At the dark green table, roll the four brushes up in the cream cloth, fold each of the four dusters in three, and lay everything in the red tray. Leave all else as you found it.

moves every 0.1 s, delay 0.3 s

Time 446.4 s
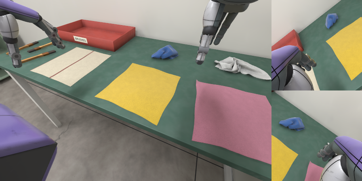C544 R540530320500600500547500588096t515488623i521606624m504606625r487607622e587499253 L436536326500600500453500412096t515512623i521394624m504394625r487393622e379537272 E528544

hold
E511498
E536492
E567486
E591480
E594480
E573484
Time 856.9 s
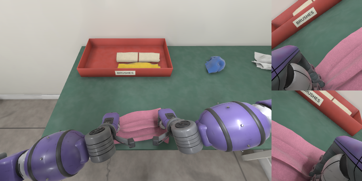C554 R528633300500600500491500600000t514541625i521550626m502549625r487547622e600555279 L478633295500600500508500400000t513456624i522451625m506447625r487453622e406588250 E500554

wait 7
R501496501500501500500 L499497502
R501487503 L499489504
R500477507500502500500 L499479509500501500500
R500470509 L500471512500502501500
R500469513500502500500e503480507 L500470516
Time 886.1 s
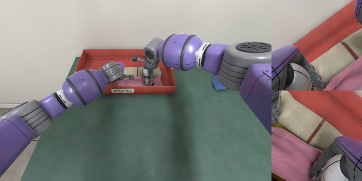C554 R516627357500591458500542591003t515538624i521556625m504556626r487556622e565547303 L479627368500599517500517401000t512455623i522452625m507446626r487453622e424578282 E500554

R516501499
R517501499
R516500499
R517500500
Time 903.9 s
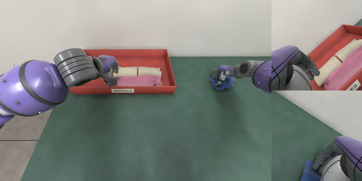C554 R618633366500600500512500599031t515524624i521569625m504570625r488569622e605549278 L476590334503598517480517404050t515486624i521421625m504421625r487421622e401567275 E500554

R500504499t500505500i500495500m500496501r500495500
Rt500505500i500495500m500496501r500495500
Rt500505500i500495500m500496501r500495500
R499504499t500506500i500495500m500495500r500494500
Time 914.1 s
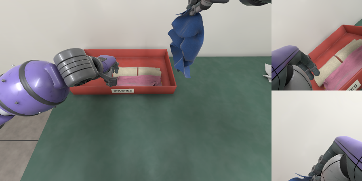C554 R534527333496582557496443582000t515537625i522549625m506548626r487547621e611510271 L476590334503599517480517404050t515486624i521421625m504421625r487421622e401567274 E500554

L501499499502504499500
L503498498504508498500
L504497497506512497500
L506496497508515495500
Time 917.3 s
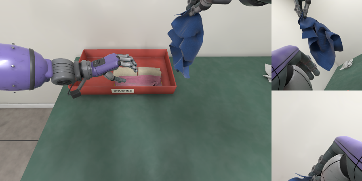C554 R534527333494582557493443582000t515537625i522549625m506548626r487547621e612510270 L492584332567571520433570475050t515486624i521421625m504421625r487421622e394527282 E500554

R497501498500484500500 L483503502485494500500e493496492
R496500499500483500500 L485501502485494499500e494495493
R497502499500484500500 L486503502485494499500e495496494
R497499499501484500500 L489501502485494500500e497494495
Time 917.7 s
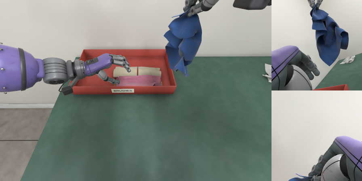C554 R532527333482582554474443578000t515537625i522548625m506548626r487547621e617515262 L484585332566574510436562454050t515486624i521421625m504421625r487421622e390525278 E500554

R497500499500484500500 L490502502484494500500e498494497
R496500499500484500500 L493502501485494499500e499495498
R496501499500484500500 L496503501485494499500e499499499
R496499498500487500500 L498500501487493496500
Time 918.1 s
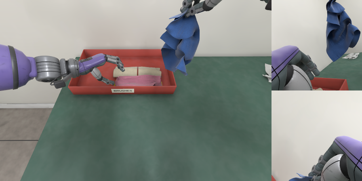C554 R530528332471582550458443570000t515537625i522548625m506548626r487547621e620517257 L480586332566575500441552438050t515486624i521421625m504421625r487421622e389524277 E500554

R497501499500489500500 L498504501488491493500
R496499498500490500500 L499502501490490491500
R496500498500490500500 L499502500491491490500
R496501499500490500500 L499502501491491490500
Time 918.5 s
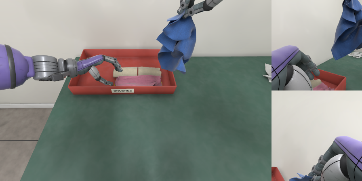C554 R528527331461582542444443560000t515537625i522548625m506548626r487547621e620518255 L478587332571570492452540422050t515486624i521421625m504421625r487421622e387525275 E500554

R496500499500490500500 L499502502490491491500
R496500499500490500500 L499503502490490491500
R496500499500490500500 L499503501490490490500
R496501499500490500500 L499503501490491491500
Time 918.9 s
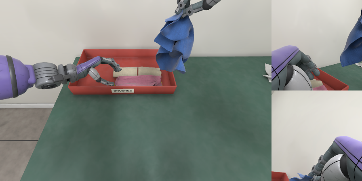C554 R526528330456582537437443552000t515537625i522548625m506549626r487547621e620518256 L478587333580560493466535413050t515486624i521421625m504421625r487421622e386530272 E500554

R496500499500491500500e497500507 L499502502491491491500
R496500499500490500500e497499507 L500502502490490491500
R496499498500490500500 L499502502490490490500
R496500498500491500500 L499501502491491491500
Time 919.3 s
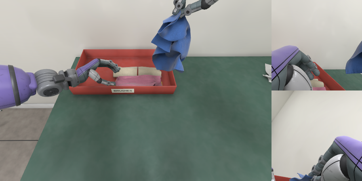C554 R524528330451582530430443543000t515538625i522548625m506549626r487547621e620519258 L478588334588548496482525405050t515486624i521421625m504421625r487421622e384536269 E500554

R496501499500490500500 L500502502490491491500
R496500499500491500500 L500502502491491491500
R497500499500492500500 L499502503492492492500
R498500499500494500500 L500501502494494494500
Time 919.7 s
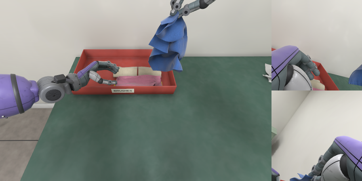C554 R522528329447582522424443531000t515538625i522548625m506549626r487547621e618520262 L478588335594534503500510400050t515486624i521421625m504421625r487421622e383544265 E500554

R498500499500496500500 L500500501496496496500
R499500500500498500500
L500500500
R500500500
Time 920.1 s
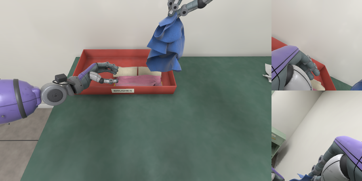C554 R521528328446582518422443525000t515538625i522548625m506549626r487547621e617521265 L478588336596527509509501400050t515486624i521421625m504421625r487421622e383546264 E500554

hold
hold
hold
hold
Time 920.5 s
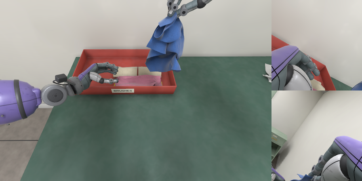C554 R521528328445582517422443524000t515538625i522548625m506549626r487547621e616521265 L478588336596526510510500401050t515486624i521421625m504421625r487421622e383546264 E500554

L505499502
L510498505500501500500
L516497508500502500500
L519496510500502500500
L521496509500502500500
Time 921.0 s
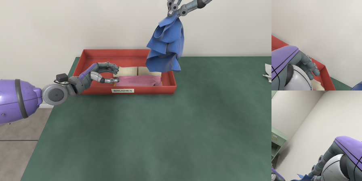C554 R521528328445582517422443524000t515538625i522548625m506549626r487547621e616521265 L480588337596526509509500400050t515486624i521421625m504421625r487421622e384546266 E500554

L522497509500502500500
L523498507500503500500
L523499506
L522499504500502500500
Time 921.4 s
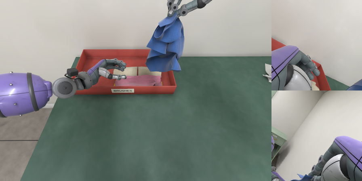C554 R521528328445582517422443524000t515538625i522548625m506549626r487547621e616521265 L487586340596526506507500400050t515486624i521421625m504421625r487421622e388547271 E500554

L523499502
L523500501500501500500e516494519
L523500501500501500500
L523500502500501500500
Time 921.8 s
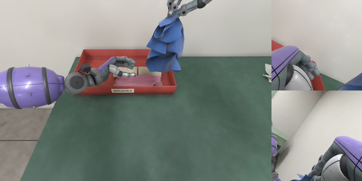C554 R521528328445582517422443524000t515538625i522548625m506549626r487547621e616521265 L497586342597526503503500400050t515486624i521421625m504421625r487421622e393547278 E500554

L524501501500501500500
L522500500500501500500
L520500500500501500500
L515500500
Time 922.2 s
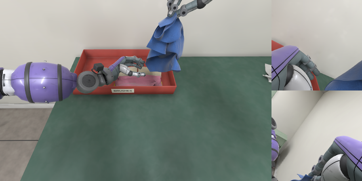C554 R521528328445582517422443524000t515538625i522548625m506549626r487547621e616521265 L507586343597525502502500400050t515486624i521421625m504421625r487421622e400546286 E500554

L510500500
L504500500
hold
hold
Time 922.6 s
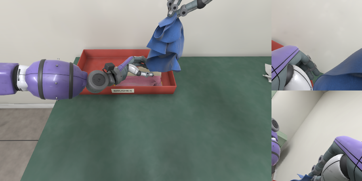C554 R521528328445582517422443524000t515538625i522548625m506549626r487547621e616521265 L514586342597525500500500400050t515486624i521421625m504421625r487421622e407545291 E500554

Lt500496500i500503500m500503500r500503500
Lt500494500i500505500m500505500r500505500
Lt500494500m500505500r500505500
Lt500495500i500505500m500505500r500505500
Lt500496500i500505500m500505500r500505500
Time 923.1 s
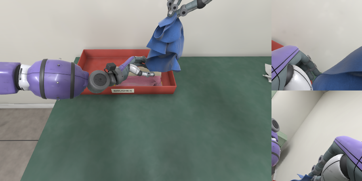C554 R521528328445582517422443524000t515538625i522548625m506549626r487547621e616521265 L515586342597525500501500400047t515484624i521422625m504422625r487422622e407545291 E500554

Lt500496500i500505500m500505500r500505500
Lt500496500i500505500m500505500r500505500
Lt500496500i500504500m500505500r500505500
Lt500496500i500504500m500505500r500505500
